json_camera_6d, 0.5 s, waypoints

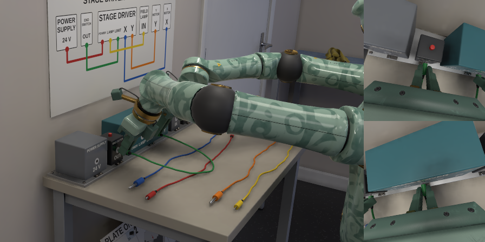R -70 28 1419, -51 76 40, 45 -16 88, 11. L -147 72 1277, -44 71 55, 47 -34 81, 11. Base. Camera 541, 6 -95 -32
{"right": {"position": [-0.070, 0.028, 1.419], "rotation": [-0.731, -0.632, 0.257, 0.449, -0.162, 0.879], "gripper": 0.011}, "left": {"position": [-0.147, 0.072, 1.277], "rotation": [-0.763, -0.620, 0.184, 0.472, -0.339, 0.814], "gripper": 0.011}, "base": [0.000, 0.000, 0.000]}

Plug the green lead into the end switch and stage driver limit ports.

{"right": {"position": [-0.083, 0.026, 1.426], "rotation": [-0.723, -0.644, 0.250, 0.447, -0.161, 0.880], "gripper": 0.000}, "left": {"position": [-0.158, 0.070, 1.283], "rotation": [-0.757, -0.628, 0.180, 0.474, -0.339, 0.813], "gripper": 0.006}, "base": [0.000, 0.000, 0.000]}
